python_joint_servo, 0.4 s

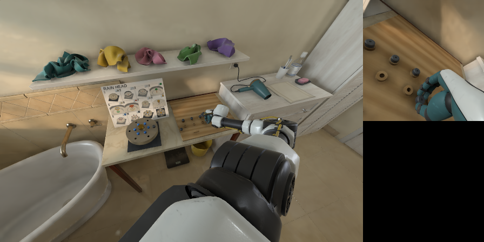R joints -29 64 83 31 -30 57, 318 -647 874, 1 0 -100, 80 -60 0, 13, tips 15 33 124, 24 60 125, 7 61 125, -10 41 58, -21 40 52. Torso joints 458. Base. Head -47 48. Camera 43 -65 1558, 46 -49 -74, -73 -68 0
arm.servo_j([-0.504, 1.119, 1.443, 0.546, -0.517, 0.995])
arm.gripper.move(0.013)
arm.move_thumb(0.015, 0.033, 0.124)
arm.move_index(0.024, 0.060, 0.125)
arm.move_middle(0.007, 0.061, 0.125)
arm.move_ring(-0.010, 0.041, 0.058)
arm.move_little(-0.021, 0.040, 0.052)
torso.move(0.458)
base.move(0.000, 0.000, 0.000)
head.move(-0.820, 0.837)

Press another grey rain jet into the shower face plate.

arm.servo_j([-0.522, 1.139, 1.453, 0.545, -0.512, 1.021])
arm.gripper.move(0.000)
arm.move_thumb(0.017, 0.050, 0.118)
arm.move_index(0.022, 0.051, 0.122)
arm.move_middle(0.006, 0.052, 0.122)
arm.move_ring(-0.011, 0.042, 0.056)
arm.move_little(-0.021, 0.041, 0.052)
